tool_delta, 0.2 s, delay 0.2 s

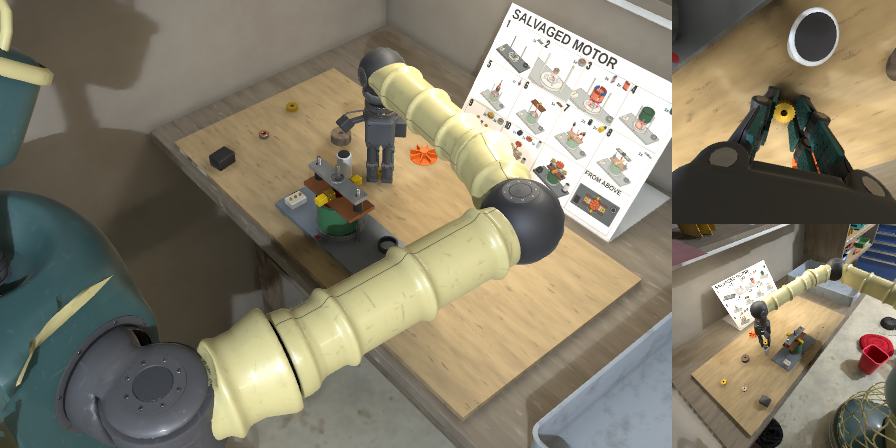R 58 1036 1214, 0 100 0, 12 0 99, 24. Base. Camera 1068, -2 70 71, 100 3 0

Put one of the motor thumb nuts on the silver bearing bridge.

R501498484500500499476 B500500500
